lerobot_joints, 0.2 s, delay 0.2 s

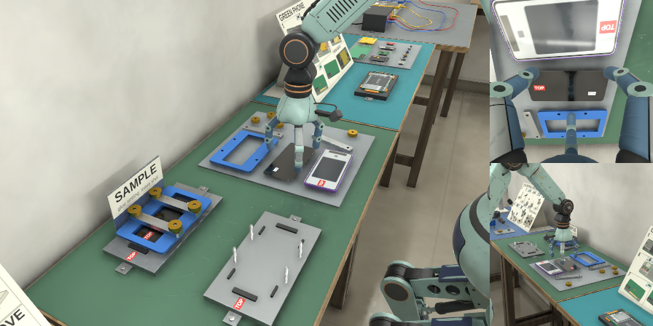R joints -7 15 111 -2 42 -50, 420 51 49, 0 0 -100, 53 85 0, 110, tips 0 -63 147, 55 31 147, -55 31 147. Torso joints 146. Base. Camera 137 805 554, 40 -73 -56, -88 -47 -2
{"j1.pos": -6.8, "j2.pos": 15.0, "j3.pos": 111.4, "j4.pos": -1.9, "j5.pos": 42.4, "j6.pos": -50.2, "grip.pos": 77, "thumb_x.pos": 0.0, "thumb_y.pos": -62.8, "thumb_z.pos": 146.6, "index_x.pos": 54.5, "index_y.pos": 31.3, "index_z.pos": 146.7, "middle_x.pos": -54.5, "middle_y.pos": 31.2, "middle_z.pos": 146.7, "t1.pos": 146.3, "forward.pos": 0.0, "left.pos": 0.0, "turn_left.pos": 0.0}

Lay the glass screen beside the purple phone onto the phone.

{"j1.pos": -6.7, "j2.pos": 17.6, "j3.pos": 112.5, "j4.pos": -2.0, "j5.pos": 38.7, "j6.pos": -50.0, "grip.pos": 77, "thumb_x.pos": 0.0, "thumb_y.pos": -62.9, "thumb_z.pos": 146.5, "index_x.pos": 54.8, "index_y.pos": 31.4, "index_z.pos": 146.7, "middle_x.pos": -54.8, "middle_y.pos": 31.4, "middle_z.pos": 146.7, "t1.pos": 146.2, "forward.pos": -0.1, "left.pos": -0.1, "turn_left.pos": 0.0}
